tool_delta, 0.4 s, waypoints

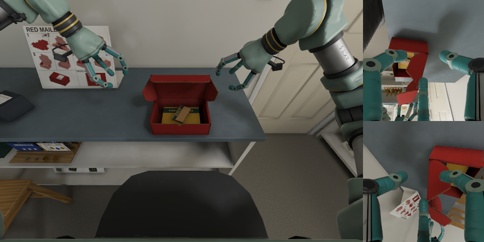R 168 267 444, -41 83 38, -56 9 -82, 60, tips 0 -38 146, 33 19 147, -33 19 146. L -231 257 431, 33 93 13, -64 13 76, 60, tips 0 38 146, 33 -19 146, -33 -19 146. Base. Head 0 49. Camera 1271, 0 75 66, 100 0 0

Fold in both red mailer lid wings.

R496458504484526525499t500500500i500500500m500500500 L443521522501499497499i499500500m500500500 B500500500
